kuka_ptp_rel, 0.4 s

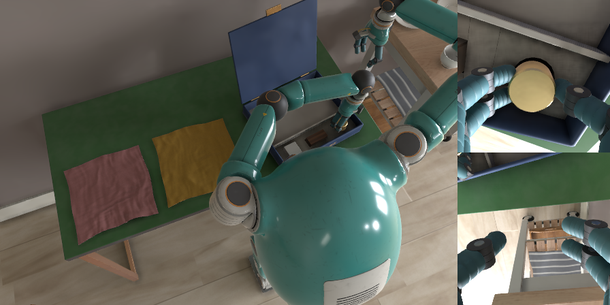R joints 129 97 -94 106 110 -93 35, 455 -369 221, 0 0 -100, 100 -1 0, 50, tips 0 -34 145, 12 33 147, -12 33 146. L joints 116 -10 -74 62 -95 89 32, 325 -267 46, -1 1 -100, 44 -90 -1, 32, tips 0 25 145, 12 -23 146, -12 -25 146. Torso joints 413. Base. Camera -190 314 1151, 43 -12 -90, -31 -95 -2

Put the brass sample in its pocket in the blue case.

L: PTP_REL {A1 0.33, A2 -0.72, A3 -0.27, A4 -1.51, A5 0.04, A6 0.28, A7 -0.71}
L: GRIP(17.1)
L: SET_thumb({thumb_x 0.0, thumb_y 0.7, thumb_z 1.6})
L: SET_index({index_x 0.0, index_y 1.2, index_z -0.6})
